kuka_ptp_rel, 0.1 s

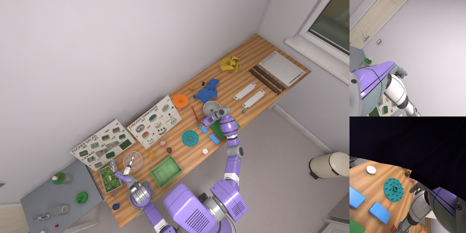R joints 63 53 -4 62 84 -102 -102, 508 -456 169, 34 -2 -94, 5 100 0, 72, tips 15 -12 123, 15 105 124, 6 43 75, -10 40 66. L joints 80 9 -11 126 -2 -100 98, 554 150 536, 84 -53 -12, -53 -84 -3, 96, tips 15 12 123, 21 -106 124, 4 -106 125, -13 -107 122. Torso joints 480. Base. Camera 202 -55 1471, 36 -17 -92, -61 -79 -9

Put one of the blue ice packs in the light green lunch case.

R: PTP_REL {A1 -0.35, A2 -0.16, A3 -0.01, A4 -0.35, A5 -0.13, A6 0.39, A7 -0.52}
R: GRIP(70.0)
R: SET_thumb({thumb_x 0.1, thumb_y 1.8, thumb_z 0.4})
R: SET_index({index_x 0.1, index_y -5.1, index_z 0.7})
